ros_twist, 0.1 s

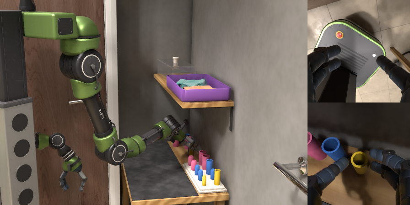R 725 -284 793, 68 -29 -67, -39 -92 0, 32, tips 0 -25 146, 12 25 146, -12 24 147. L 258 60 645, 0 0 -100, 45 -89 0, 56, tips 0 37 145, 12 -36 147, -12 -36 146. Base. Camera -873 -1267 1480, 77 59 -24, 61 -80 0

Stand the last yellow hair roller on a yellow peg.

right_twist: {linear: {x: 0.000, y: 0.000, z: 0.000}, angular: {x: 0.00, y: 0.00, z: 0.00}}
right_gripper: {position: 0.022}
right_thumb: {thumb_x: 0.000, thumb_y: 0.000, thumb_z: 0.000}
right_index: {index_x: 0.000, index_y: -0.012, index_z: -0.004}
right_middle: {middle_x: 0.000, middle_y: -0.009, middle_z: -0.005}
left_twist: {linear: {x: 0.000, y: 0.000, z: 0.000}, angular: {x: 0.00, y: 0.00, z: 0.00}}
left_gripper: {position: 0.056}
left_thumb: {thumb_x: 0.000, thumb_y: 0.000, thumb_z: 0.000}
left_index: {index_x: 0.000, index_y: 0.000, index_z: 0.000}
left_middle: {middle_x: 0.000, middle_y: 0.000, middle_z: 0.000}
cmd_vel: {linear: {x: 0.000, y: 0.000}, angular: {z: 0.00}}
